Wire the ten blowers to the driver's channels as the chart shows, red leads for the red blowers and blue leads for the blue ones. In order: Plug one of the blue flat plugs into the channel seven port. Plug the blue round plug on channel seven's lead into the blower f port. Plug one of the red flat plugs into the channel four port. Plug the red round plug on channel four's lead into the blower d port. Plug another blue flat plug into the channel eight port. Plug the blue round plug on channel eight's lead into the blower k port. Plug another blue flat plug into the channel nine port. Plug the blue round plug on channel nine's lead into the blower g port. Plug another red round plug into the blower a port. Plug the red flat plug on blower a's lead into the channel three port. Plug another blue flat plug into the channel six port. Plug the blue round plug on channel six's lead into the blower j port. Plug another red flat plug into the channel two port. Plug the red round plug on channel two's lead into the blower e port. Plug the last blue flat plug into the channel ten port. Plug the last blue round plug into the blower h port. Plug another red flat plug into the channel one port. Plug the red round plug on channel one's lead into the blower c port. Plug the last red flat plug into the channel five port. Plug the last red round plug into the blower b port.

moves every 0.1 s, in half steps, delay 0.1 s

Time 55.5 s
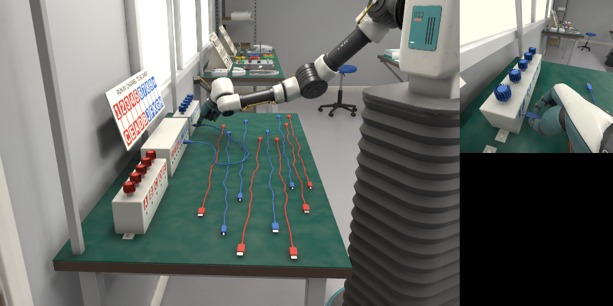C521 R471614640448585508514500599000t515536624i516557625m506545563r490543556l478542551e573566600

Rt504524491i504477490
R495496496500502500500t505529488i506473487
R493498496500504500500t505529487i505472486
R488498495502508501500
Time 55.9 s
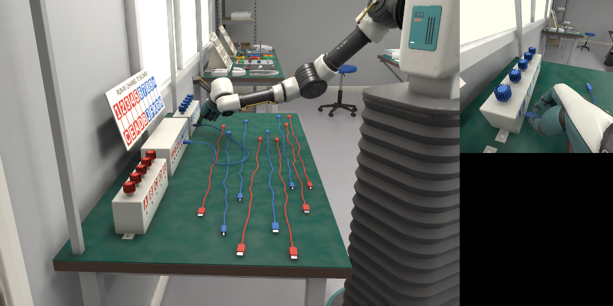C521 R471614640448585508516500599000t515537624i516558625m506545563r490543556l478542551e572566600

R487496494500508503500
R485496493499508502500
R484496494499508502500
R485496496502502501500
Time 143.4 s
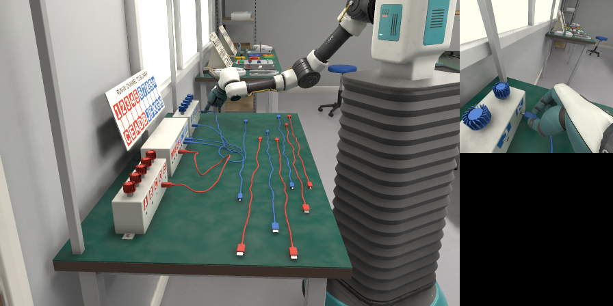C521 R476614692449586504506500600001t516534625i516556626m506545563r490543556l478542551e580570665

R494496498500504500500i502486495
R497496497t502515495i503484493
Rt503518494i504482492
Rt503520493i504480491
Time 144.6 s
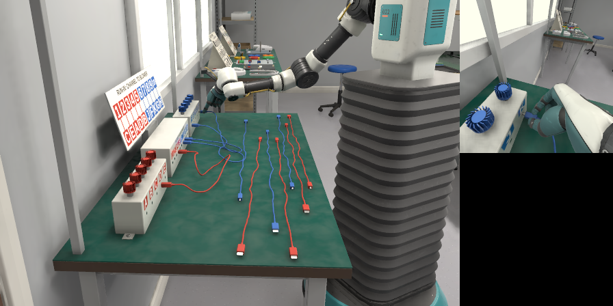C521 R475614692449586505510500599001t515534625i516555625m506545563r490543556l478542551e578570662

R487496494499508502500
R485498493500508500500
R482498493500508500500
Rt508529487
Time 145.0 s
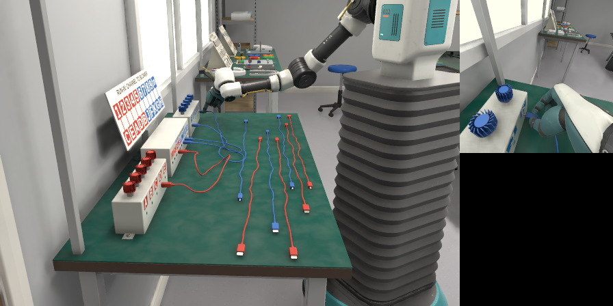C521 R474614692450586509517500599000t514536624i516556626m506545563r490543556l478542551e574569658

R485498496500498503500
R487500497500494503500
hold
Rt510528488
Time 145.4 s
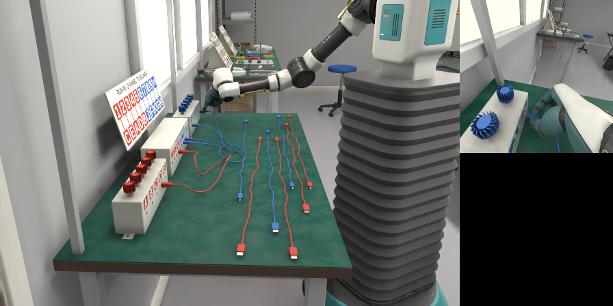C521 R473614692450586509517499598000t512536624i516556626m506545563r490543556l478542551e573568658

hold
Rt506528488i506471486
R494498495500500500500t505522491i505477489
R503498497t504517494i503482493
R504498498500500500500t502507498i501492497
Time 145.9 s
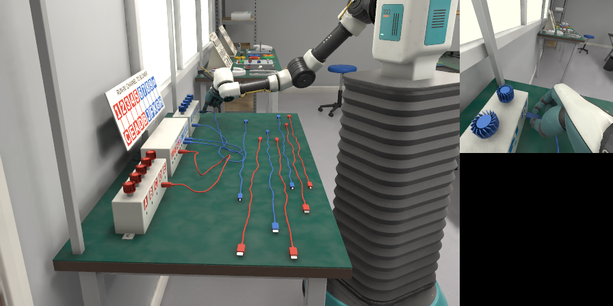C521 R473614692450586509517499598000t512536624i516557626m506545563r490543556l478542551e573569658

Rt500499500i500501500
Rt500498500i500502500
Rt500496500i500504500
Rt501494500i499506499m500498503r500498503l500498503
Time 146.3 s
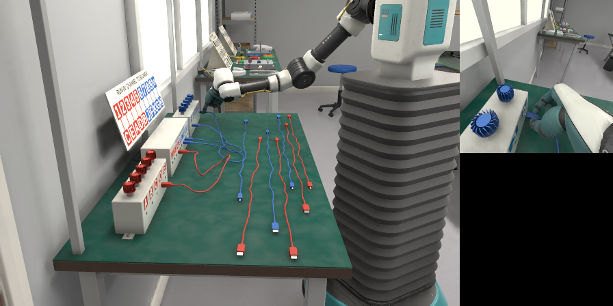C521 R473614692450586509517499599003t512534624i516559626m506545563r490543556l478542551e574569659

Rt502495500i499505499m500499504r500497504
Rt502499500i499502500m500499508r500498506l501498506
Rt502501500m500501505l500500504
R508496499i500499500m500500503l500500502
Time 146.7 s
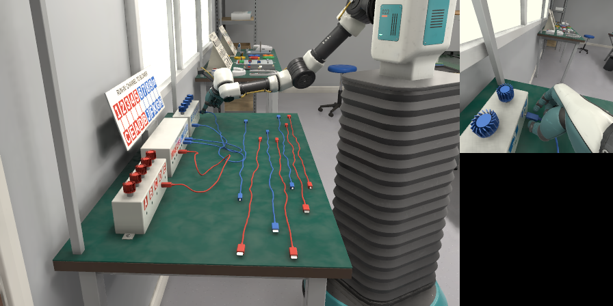C521 R473614692450586509517499599009t514529624i515564626m507543569r490540561l478540555e574569658

R514496499m500500502r500500502l500500502
R520496498500496503500m500500502r500500502
R524500499501492506500m500500502r500500502
R521502500499488507500m500500502r500500502l501500501
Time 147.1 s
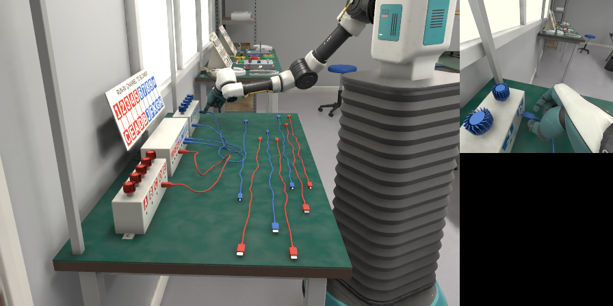C521 R476614692449586509515499599008t515530624i515563625m507544571r490540564l478540558e577570661

R514502499499488507500m500500502r500500502l501500501
R506500499501490506500
R504500498501492506500m499500502l500499501
hold
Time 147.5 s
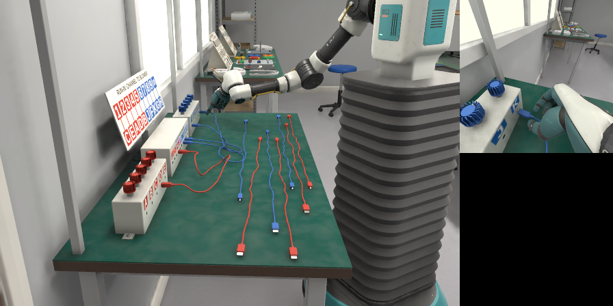C521 R478615692445583504508500600008t515530624i515563625m507544573r490540566l479540559e584572667

Rm500500501
hold
Rt500504500i500495500
hold
Rt500504500i501495500
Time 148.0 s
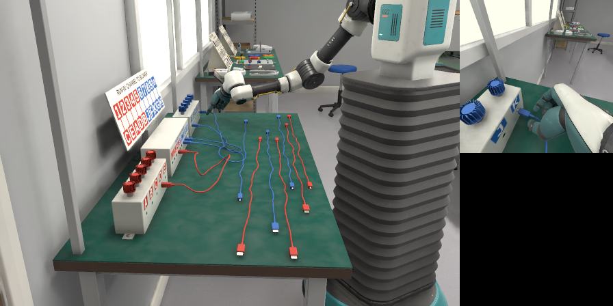C521 R478615692444583504506500600007t515531624i515563625m507543574r490540566l478539560e585572668

Rt500504500i501495500
Rt500504500i501495500
Rt500504500i500495500
Rt500504500i500495500
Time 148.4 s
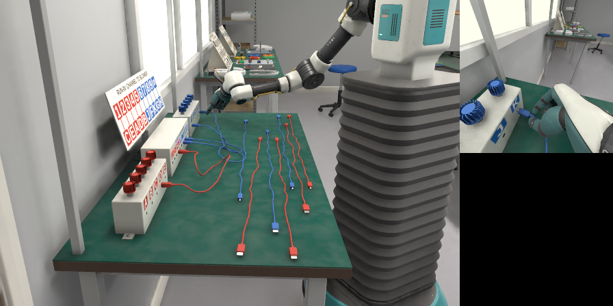C521 R478615692444583504506500600000t515536624i516556626m507543575r490540566l478539560e585572668

Rt500505500i500495499
Rt500506500i501494499
Rt500507499i501494498
Rt501508499
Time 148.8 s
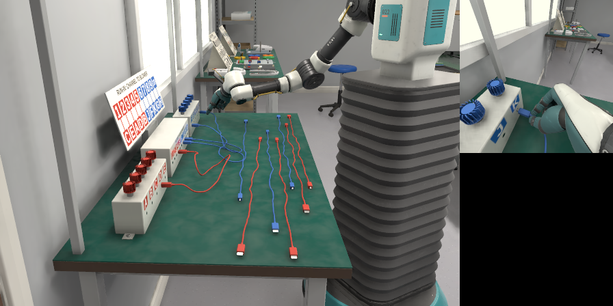C521 R479615692444583504506500600000t514539625i516554626m507543575r490540566l478539560e585572668

Rt501505498i501496499
Rt502512497i502492497m500500498r500500498l501500499
Rt502515496i502489496m500500497r500500497l501500497
Rt502512497i501492497m500500497
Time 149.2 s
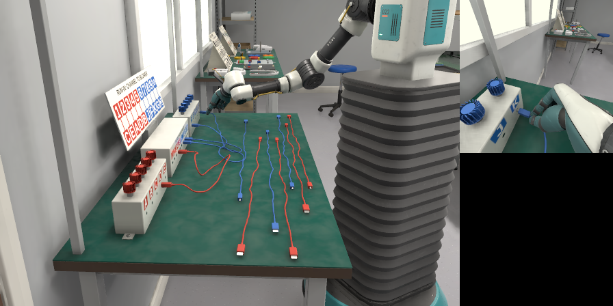C521 R479615692444583504506500600000t514539626i517550625m507544574r490540566l479539559e585572668

Rt502510497i501492497m500500497r500500497l501500497
Rt502508498i500494498m500500497r500500497l500500498
Rm500500497l500501498
Rr500501498
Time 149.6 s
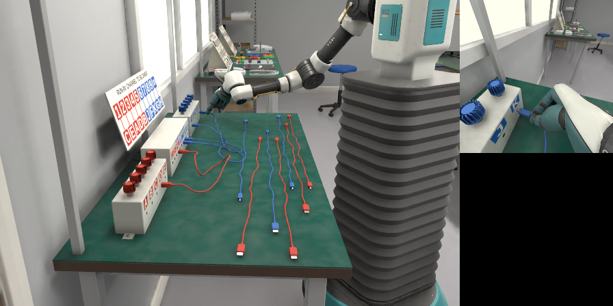C521 R479615692444583504506500600000t513540626i518548625m507544570r490540562l479539556e585572668

hold
Rt503511497i501493498m500500499
R498496499m500500498r500501499l500501499
R494496498i501492497
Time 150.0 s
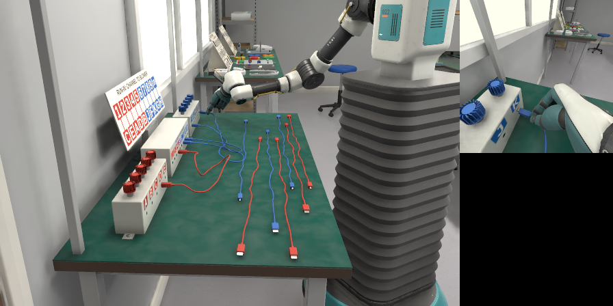C521 R478615692444583504506500600000t512541626i517549625m507544568r490541560l479540555e585572668

R490494497t503512497m500501498r500501498l500501499
R484494494t504513496i502490496m500501498l500500499
R480494493t504515495i502488495m500501498r500501498l500501498
R477492494t504516495i503486495m500500498r500501498
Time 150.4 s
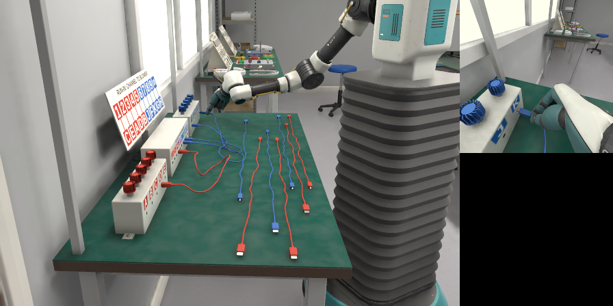C521 R478616692445583504507500600000t512542625i517550625m507545565r490542558l478541553e584572666

Rt504517494i503484493m500500498
Rt504518494i502482493l500500499
Rr499500499
hold
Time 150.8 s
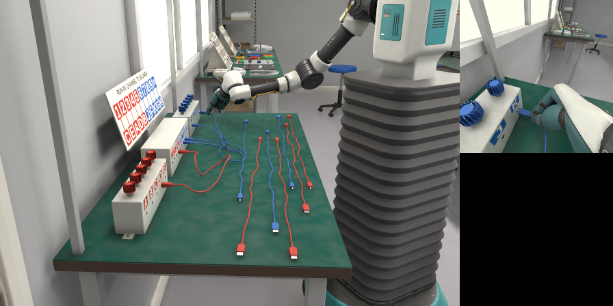C521 R478616692446584505508500600000t510543625i518548624m507545563r490543557l478542551e583572665

hold
Rt506519494i502484493
R475488489t506521493i502482492
R476486485i503481491
R477484484
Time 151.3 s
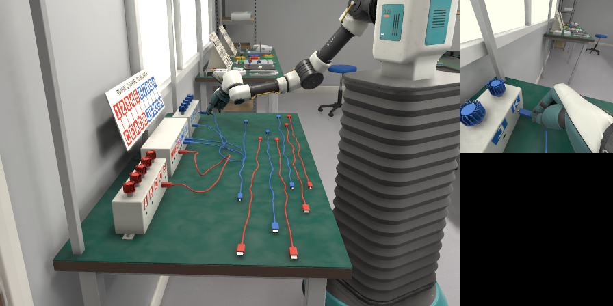C521 R478616692446584505508499600000t509544625i517549625m507545563r489543556l478542551e582572665

R476484485
hold
hold
hold
